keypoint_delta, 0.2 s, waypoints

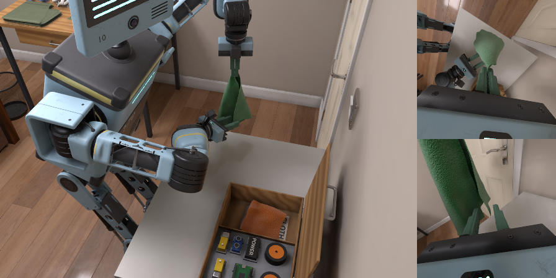R 71 930 1075, 76 23 61, 63 0 -78, 30. L 76 740 1111, 0 100 -6, 100 0 -2, 2. Base. Camera 1096, -1 69 73, 100 2 0

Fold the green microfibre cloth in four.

R504502500517500479479500525 L500500500495500500504500500 B500500500
